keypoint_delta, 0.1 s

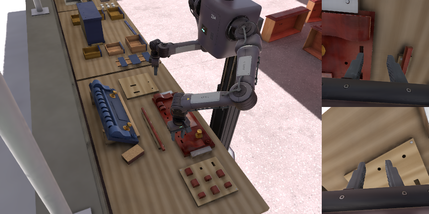R -24 1033 1475, 0 100 0, -7 0 -100, 37. L 101 1053 894, 0 100 0, -93 0 -37, 44. Base. Camera 1137, 1 68 73, 100 -1 0

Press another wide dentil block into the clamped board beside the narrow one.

R500500500 L517498437501500500501500500 B500500500
